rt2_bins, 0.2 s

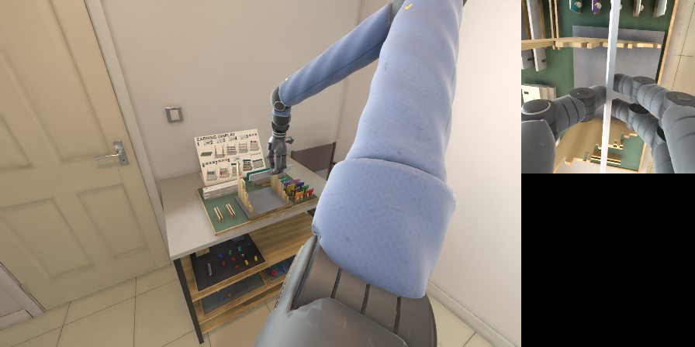R 443 -885 202, 13 -9 -99, -81 56 -16, 0, tips 0 -11 176, 15 11 177, -15 11 177. Base. Head -62 28. Camera 95 -90 653, 41 -77 -48, -88 -47 0

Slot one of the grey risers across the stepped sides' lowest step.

0 119 151 101 127 127 128 255 128 128 128 128 128 128 128 128 128 128 128 128 128 128
